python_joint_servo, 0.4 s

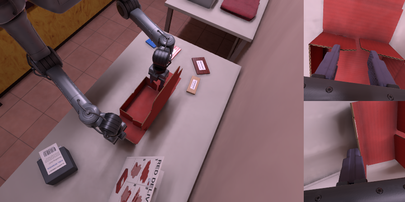R joints -10 -8 15 97 -27 -87 12, 360 -239 881, 0 12 -99, 2 99 12, 0. L joints -1 6 -17 90 -62 -85 -12, 358 122 886, 1 2 -100, 100 -1 1, 52. Torso joints 639. Base. Camera 571 -433 1732, -18 45 -87, 85 51 9
right.servo_j([-0.175, -0.147, 0.269, 1.695, -0.473, -1.514, 0.201])
right.gripper.move(0.000)
left.servo_j([-0.009, 0.100, -0.289, 1.571, -1.082, -1.484, -0.205])
left.gripper.move(0.052)
torso.move(0.639)
base.move(0.000, 0.000, 0.000)

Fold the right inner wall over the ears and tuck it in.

right.servo_j([-0.166, -0.106, 0.200, 1.540, -0.427, -1.370, 0.224])
left.servo_j([-0.009, 0.138, -0.336, 1.549, -1.049, -1.428, -0.194])
left.gripper.move(0.056)
torso.move(0.637)
